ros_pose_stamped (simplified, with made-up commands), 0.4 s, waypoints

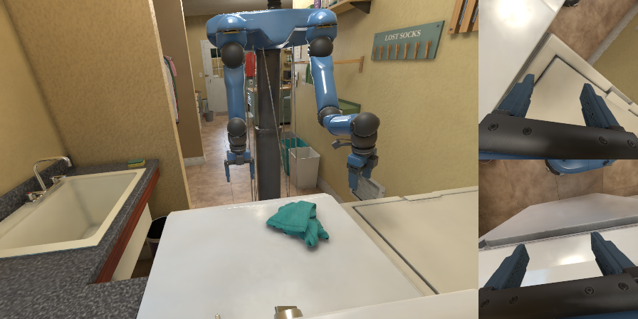R 386 -241 1021, 0 -1 -100, 0 100 -1, 94. L 580 176 1056, -13 17 -98, -45 87 21, 70. Base. Camera 1229 -308 1478, -91 7 -40, 11 99 -7
right_pose: {position: {x: 0.3855, y: -0.2411, z: 1.0207}, orientation: {x: 0.000, y: 1.000, z: -0.004, w: 0.002}}
right_gripper: {position: 0.0940}
left_pose: {position: {x: 0.5796, y: 0.1756, z: 1.0561}, orientation: {x: 0.236, y: -0.966, z: -0.097, w: 0.044}}
left_gripper: {position: 0.0702}
base: {forward: 0.0000, left: 0.0000, turn_left: 0.000}

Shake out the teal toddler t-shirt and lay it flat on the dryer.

right_pose: {position: {x: 0.3892, y: -0.2474, z: 1.0175}, orientation: {x: 0.000, y: 1.000, z: 0.000, w: 0.000}}
left_pose: {position: {x: 0.5834, y: 0.1690, z: 1.0550}, orientation: {x: 0.236, y: -0.965, z: -0.101, w: 0.046}}
base: {forward: 0.0454, left: -0.0806, turn_left: 0.000}
